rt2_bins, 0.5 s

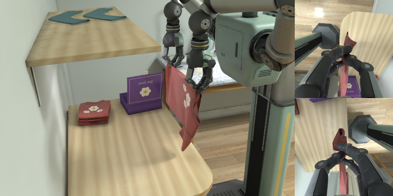R 352 -105 333, 1 -1 -100, -100 1 -1, 0, tips 0 -7 145, 23 -7 142, 0 11 148, -23 -2 144. L 361 199 334, 0 0 -100, 100 -2 0, 0, tips 0 8 144, 23 10 142, 0 -10 148, -23 -1 145. Base. Camera 768 1107 750, -21 -89 -41, -97 25 -5

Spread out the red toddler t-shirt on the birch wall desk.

0 126 128 131 128 128 126 255 128 128 128 128 128 128 128 128 128 128 128 128 126 129 131 128 128 128 255 128 128 128 128 128 128 128 128 128 128 128 128 128 128 128
